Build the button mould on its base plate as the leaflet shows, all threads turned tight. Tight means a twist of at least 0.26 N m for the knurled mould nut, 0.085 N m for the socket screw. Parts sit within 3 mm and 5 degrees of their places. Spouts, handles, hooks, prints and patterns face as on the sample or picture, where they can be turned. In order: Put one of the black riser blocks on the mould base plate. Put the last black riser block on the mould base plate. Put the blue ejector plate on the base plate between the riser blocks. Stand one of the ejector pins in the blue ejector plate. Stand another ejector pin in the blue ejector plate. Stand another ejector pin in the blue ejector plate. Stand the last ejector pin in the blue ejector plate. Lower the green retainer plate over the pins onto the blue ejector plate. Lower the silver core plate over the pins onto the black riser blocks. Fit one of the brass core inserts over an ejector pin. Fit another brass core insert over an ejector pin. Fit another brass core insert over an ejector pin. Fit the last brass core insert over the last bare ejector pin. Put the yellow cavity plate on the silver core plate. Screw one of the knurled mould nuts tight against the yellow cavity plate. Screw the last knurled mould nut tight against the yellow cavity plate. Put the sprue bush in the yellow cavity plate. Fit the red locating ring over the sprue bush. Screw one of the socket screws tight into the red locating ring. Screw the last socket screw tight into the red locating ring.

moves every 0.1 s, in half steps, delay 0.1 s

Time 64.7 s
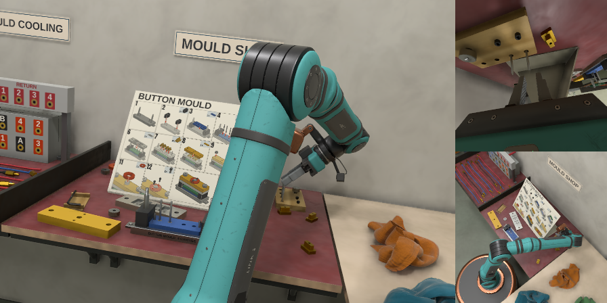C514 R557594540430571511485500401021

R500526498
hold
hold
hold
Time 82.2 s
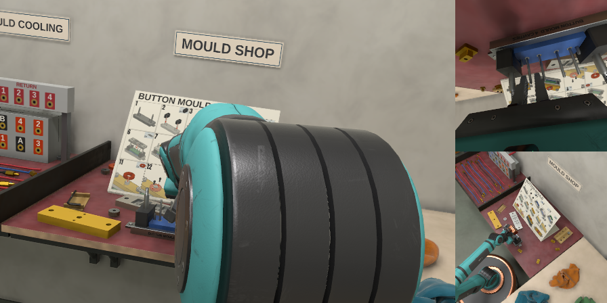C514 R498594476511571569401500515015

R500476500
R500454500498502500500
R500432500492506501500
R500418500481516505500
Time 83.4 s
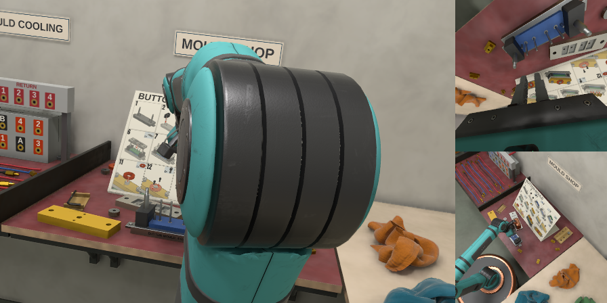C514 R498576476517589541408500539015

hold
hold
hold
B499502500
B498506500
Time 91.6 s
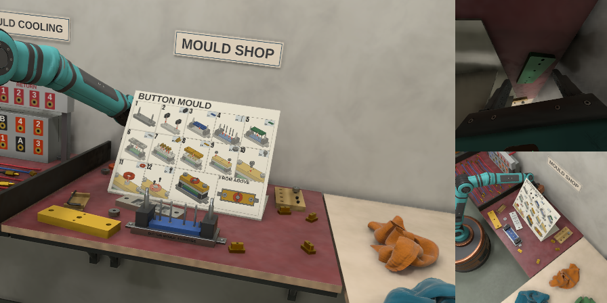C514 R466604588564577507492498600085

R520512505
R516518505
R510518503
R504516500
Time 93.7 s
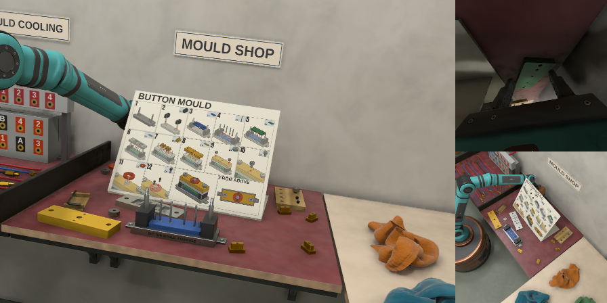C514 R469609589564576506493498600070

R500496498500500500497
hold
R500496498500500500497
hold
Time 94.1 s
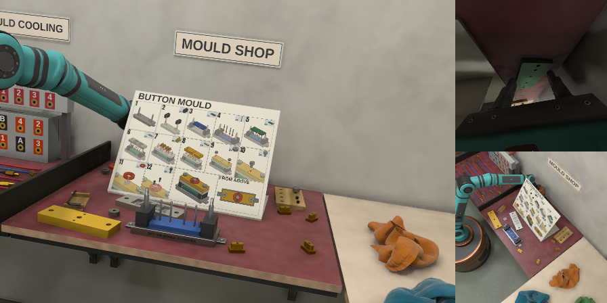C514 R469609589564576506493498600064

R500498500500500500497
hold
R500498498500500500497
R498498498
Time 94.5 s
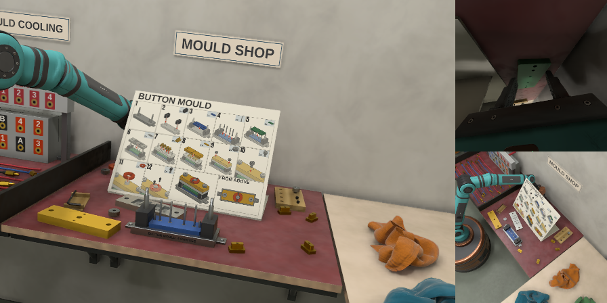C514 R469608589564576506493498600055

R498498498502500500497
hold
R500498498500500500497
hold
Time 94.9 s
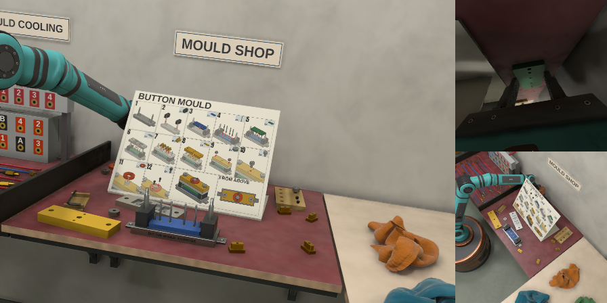C514 R469609589564576506493497600052

R500496498500500500497
hold
hold
hold
hold
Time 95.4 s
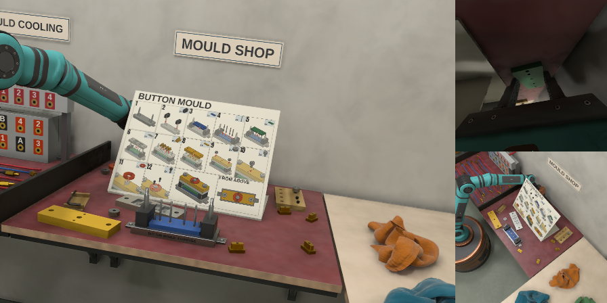C514 R469609589564576506494497600050

R486498499500502506500
R472498498499504512500
R458500499499506520500
R450500499499508524500
R446500499499510528500
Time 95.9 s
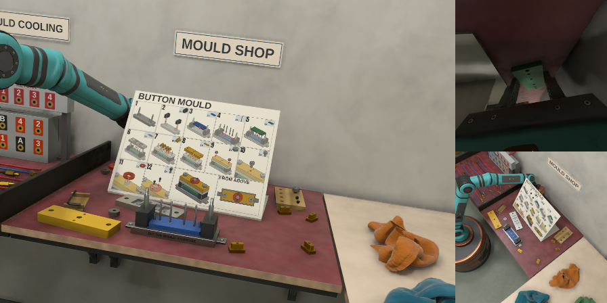C514 R465609589560580505496497600050

R444500500499510528500
R444498499499510528500
R444500500500510528508
R446498500500510528500
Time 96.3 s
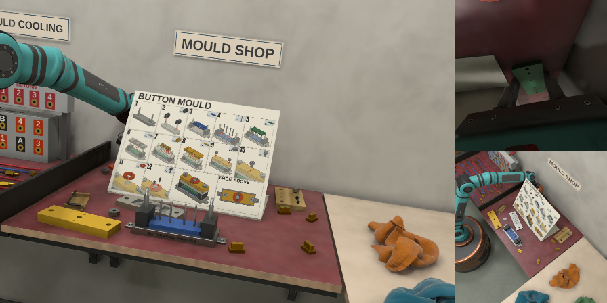C514 R457609589548588501501498600050

R446498501501510528500
R446498502501508528500
R448498503501508528500
R456498503501506524500
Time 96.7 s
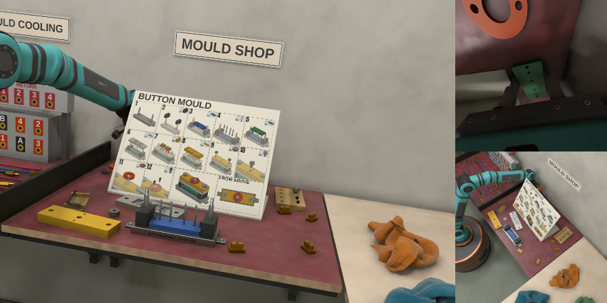C514 R448610590533595499507498600050

R466498502501506518500
hold
R488498499501502506500
R496496498
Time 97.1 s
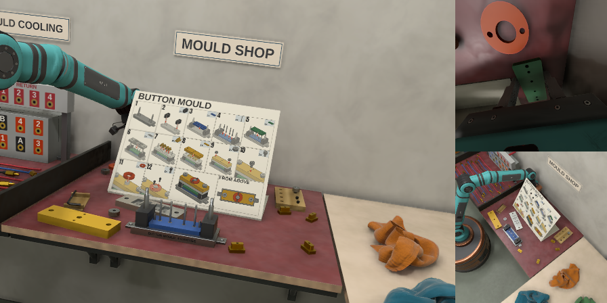C514 R444610590525597499510499600050

hold
hold
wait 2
R500498498500500500490
hold
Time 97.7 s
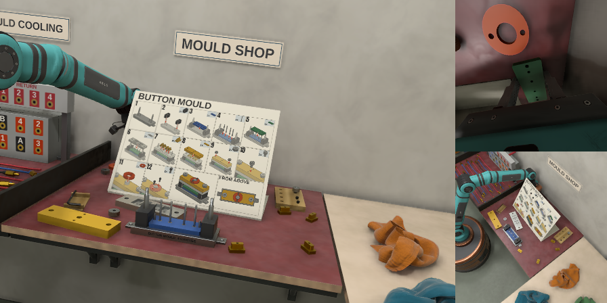C514 R443610590525597499510499600050

hold
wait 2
R500480498
R497462494500498500500
R487442489500486498500
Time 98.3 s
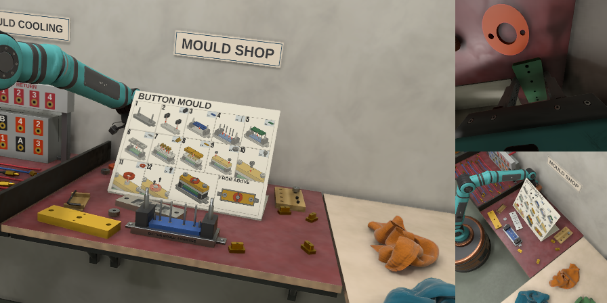C514 R443610590525597499510499600050

R474434482500472496500
R460438477500456494500
R451448474500448492500
R442454467500442492500
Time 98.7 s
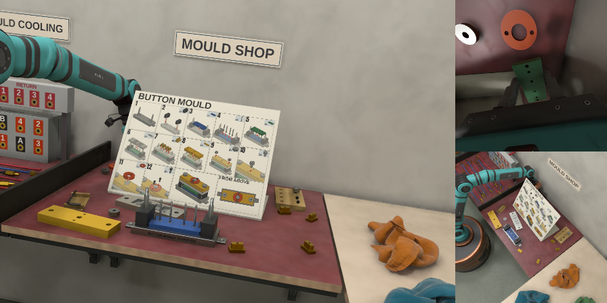C514 R441601588526597501499499600050

R435456462501440492500
R425452449501440492500
R417448436504446493500
R415446420504460493500
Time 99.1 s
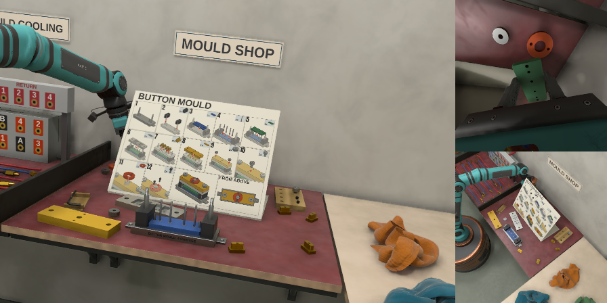C514 R431595583528595510468500595050

R415446409502476494500
R417448401502490496500
R423448393501502498500
R432448383500510500500
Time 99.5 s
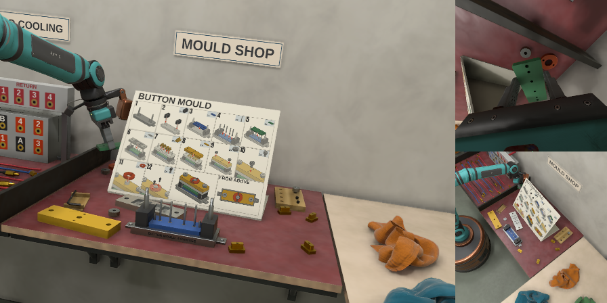C514 R417586569530594517452500588050

R445450372500514500500
R471454362499518502500
R499462356499520502500
R531470357498522504500
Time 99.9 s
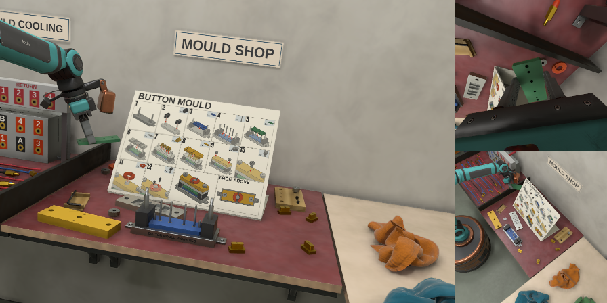C514 R409580553531594515457499590050

R556478361498524504500
R576486367497526503500
R590490374497526503500
R600494380497526503500
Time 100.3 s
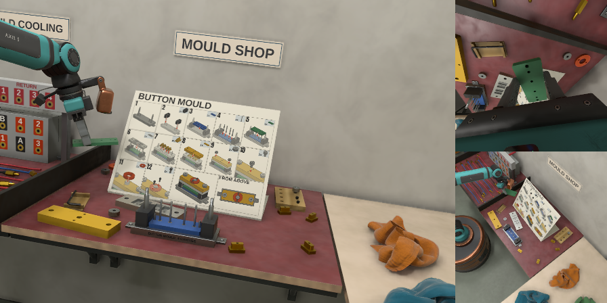C514 R415576531530595511468499595050

R607494386499524504500
R614498391499524504500
R616498395499524504500
R622500400498524502500
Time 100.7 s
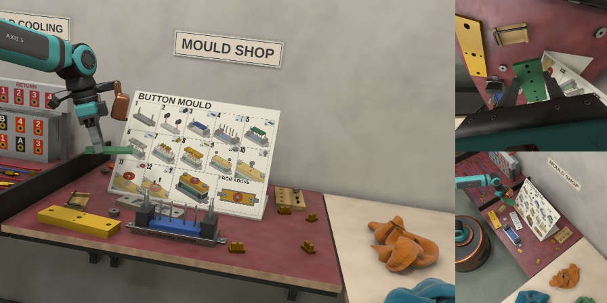C514 R433576512528596506482499598050

R624500403498526502500
R626502406498526502500
R626502406500526502500
R626502406500524502500
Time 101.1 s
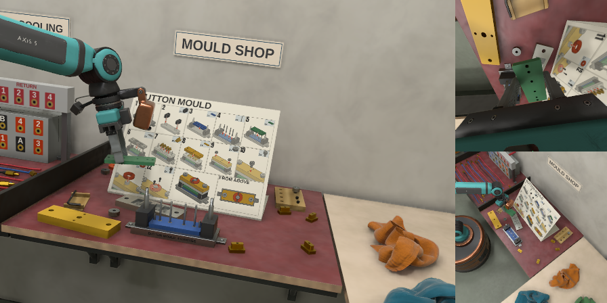C514 R449576499527596502493499600050

R627502408500524502500
R626506408500524502500
R621512412498524502500
R598532430500518502500
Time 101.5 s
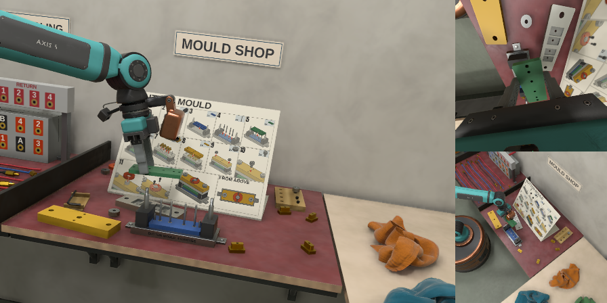C514 R470577484525597499508499600050

R570550449498512500500
R539556471
R518548485500504498500
R505530495
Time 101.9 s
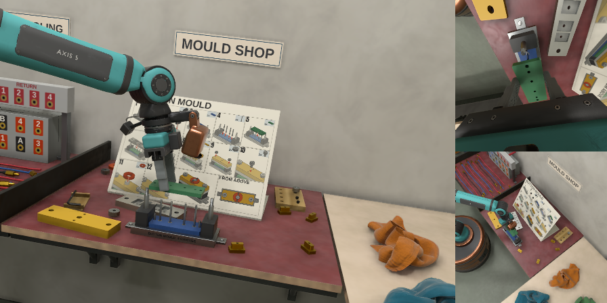C514 R480583476524597497514500599050

hold
hold
hold
hold
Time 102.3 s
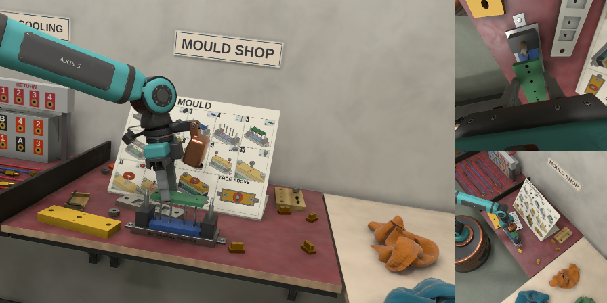C514 R481588476524597497515499599050

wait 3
R498496500
hold
hold
R496502501
R496508501
R498512500502500500500
R498516500
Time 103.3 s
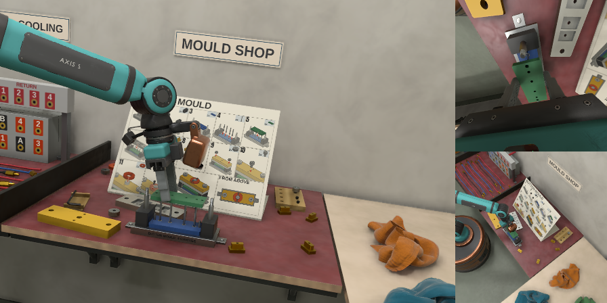C514 R481588476524597497515499599050

R498524498
R498534498
R498542498
R498546498
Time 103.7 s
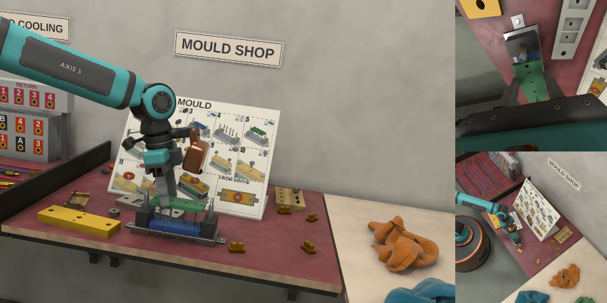C514 R481592476524597498515498599050

R498544500500500498500
R498542498
R498534498
R498524500
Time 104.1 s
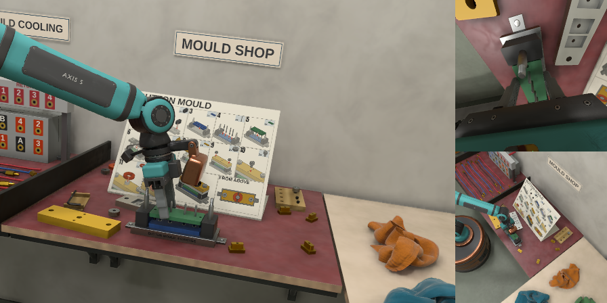C514 R481599476525597497515499599050

hold
hold
hold
hold
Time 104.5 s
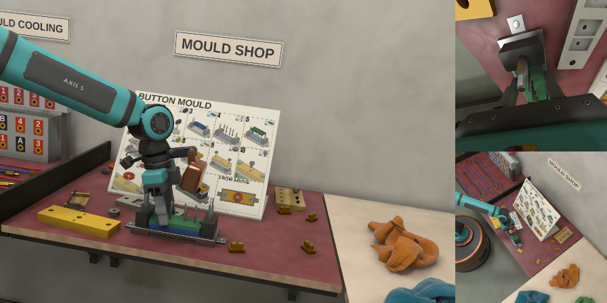C514 R481603476525597498515499599050

hold
hold
hold
hold
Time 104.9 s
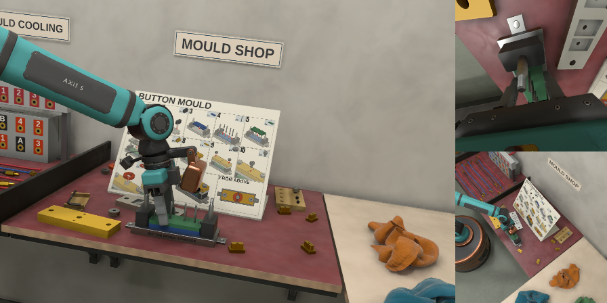C514 R481603476525597497515499599050

hold
hold
hold
hold
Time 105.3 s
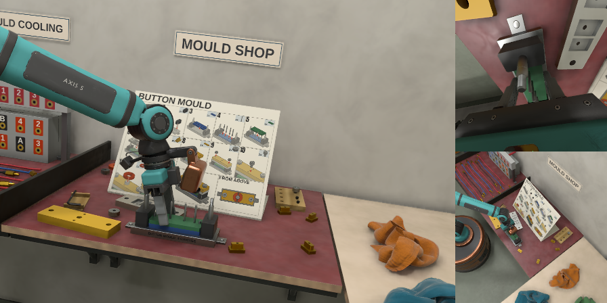C514 R481603476525597497515499599050

hold
hold
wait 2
R498498500500500500528
hold
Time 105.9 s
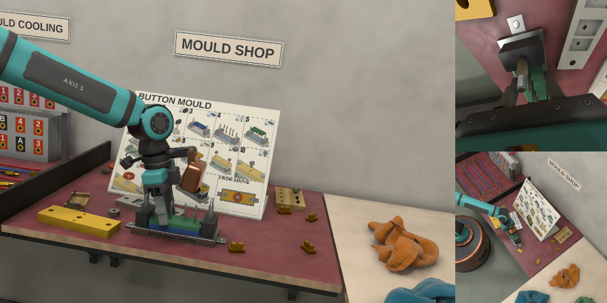C514 R481603476525597497515499599050

hold
R498498498
R498488498
R496470499
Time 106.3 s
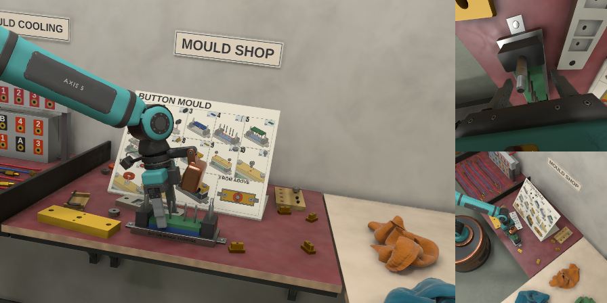C514 R481603476525597497515499599078

R492440501501504504500
R483408505501508510500
R468388515502514516500
R457380534504520522500
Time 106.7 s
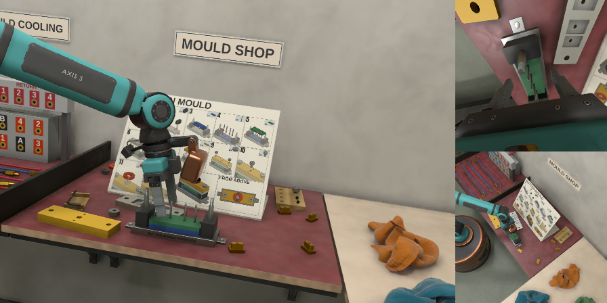C514 R479592477521598497518499598078

R448396560504524524500
R445424589505526525500
R447462612506524523500
R452498624506520521500
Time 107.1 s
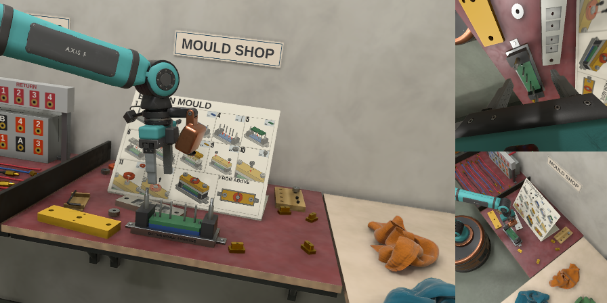C514 R473579485511599498529499596078

R459538614506516517500
R467574592505512513500
R477596564504508509500
R486600536
